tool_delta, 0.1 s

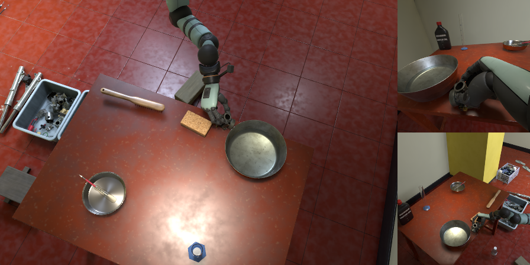R 108 1023 488, 55 73 -41, -50 -10 -86, 21, tips 15 26 124, 22 62 125, 5 63 125, -12 42 56, -28 39 52. Base. Camera 1087, 1 92 39, 100 -1 0

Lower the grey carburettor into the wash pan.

R503498497500500500486t502519494i499492498m500491496r500500500l500500500 B500500500
